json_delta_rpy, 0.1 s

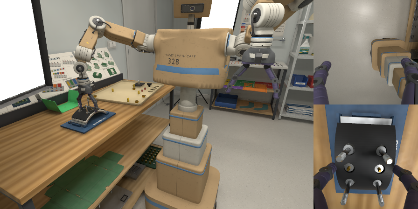R 380 -474 80, -1 0 -100, 0 100 0, 102, tips 0 -61 146, 0 57 147. L 388 332 286, 0 0 -100, 0 -100 0, 126, tips 0 75 146, 0 -74 147. Base. Camera 1056 301 485, -83 -41 -38, -44 90 -2

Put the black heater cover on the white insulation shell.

{"right": {"position": {"x": 0.2, "y": -0.1, "z": -1.3}, "grip": 0.69}}
